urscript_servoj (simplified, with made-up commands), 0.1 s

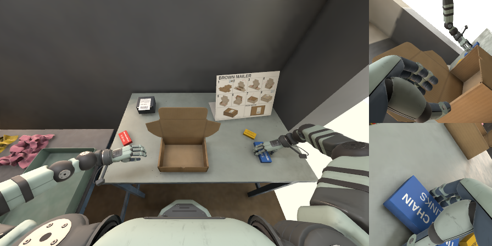R joints 93 57 35 55 31 -64 -160, 428 -460 793, -1 -1 -100, 1 100 -1, 81, tips 12 -8 104, 18 87 105, 3 87 105, -10 87 103. L joints 49 91 94 123 0 -36 -125, 351 198 926, 21 -60 -77, -23 73 -64, 31, tips 13 -18 105, 18 -61 105, 3 -61 106, -10 -61 102. Torso joints 739. Base. Head 0 52. Camera 129 0 1465, 61 0 -79, 0 -100 0
right: servoj([1.6260, 0.9884, 0.6151, 0.9534, 0.5477, -1.1242, -2.7966])
right: rq_move(0)
right: set_thumb([0.012, -0.008, 0.104])
right: set_index([0.018, 0.087, 0.105])
right: set_middle([0.003, 0.087, 0.105])
right: set_ring([-0.010, 0.087, 0.103])
left: servoj([0.8616, 1.5927, 1.6469, 2.1435, 0.0041, -0.6285, -2.1821])
left: rq_move(158)
left: set_thumb([0.013, -0.018, 0.105])
left: set_index([0.018, -0.061, 0.105])
left: set_middle([0.003, -0.061, 0.106])
left: set_ring([-0.010, -0.061, 0.102])
set_torso([0.739])
set_base([0.000, 0.000, 0.0000])
set_head([0.0011, 0.9079])

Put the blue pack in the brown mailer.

right: rq_move(13)
right: set_thumb([0.012, -0.005, 0.104])
right: set_index([0.017, 0.083, 0.105])
right: set_middle([0.004, 0.082, 0.105])
right: set_ring([-0.010, 0.084, 0.103])
left: set_thumb([0.012, -0.018, 0.105])
left: set_index([0.018, -0.062, 0.106])
left: set_ring([-0.010, -0.062, 0.102])
set_base([0.000, 0.000, -0.0001])
